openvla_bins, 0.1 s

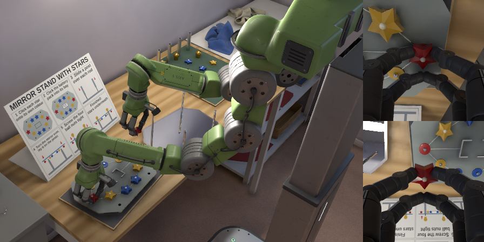R -167 23 1518, -17 73 67, -50 52 -69, 15, tips 18 -14 145, 18 17 146, -18 5 142, -18 -5 142. L -301 242 1426, -18 72 67, -50 52 -70, 15, tips 19 14 145, 18 -17 145, -18 -4 141, -18 5 141. Base. Camera 1172, 8 -77 -64

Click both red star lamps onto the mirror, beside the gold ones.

127 129 128 128 128 128 1 128 128 128 128 128 128 128 128 128 128 128 128 128 125 125 128 128 128 1 128 139 134 128 112 138 128 117 136 128 139 135 128 128 128
